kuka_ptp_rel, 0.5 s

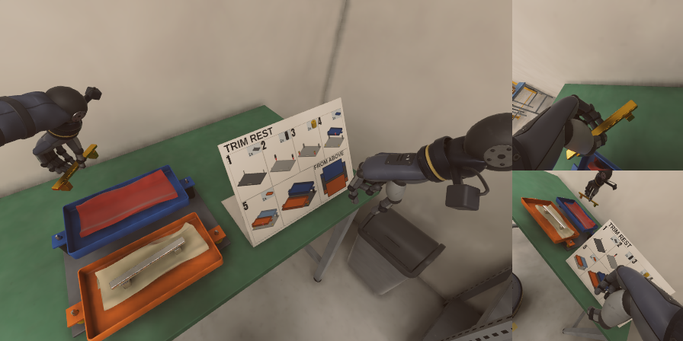R joints 65 69 -55 127 90 -67 0, 430 -200 235, 0 0 -100, 57 82 0, 13, tips 15 27 124, 15 66 125, 6 43 74, -10 40 66, -21 39 60. L joints 102 58 -115 78 64 -87 108, 577 525 171, 0 0 -100, -8 -100 0, 13, tips 15 -32 124, 21 -61 125, 4 -60 125, -12 -58 121, -27 -57 109. Torso joints 751. Base. Head 3 45. Camera 132 4 615, 71 4 -71, 5 -100 0

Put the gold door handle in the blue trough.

R: PTP_REL {A1 -0.04, A2 0.04, A3 0.00, A4 -0.08, A5 0.05, A6 0.04, A7 -0.12}
R: GRIP(12.7)
L: PTP_REL {A1 0.81, A2 3.91, A3 0.07, A4 11.16, A5 -3.59, A6 1.93, A7 -2.23}
L: GRIP(0.0)
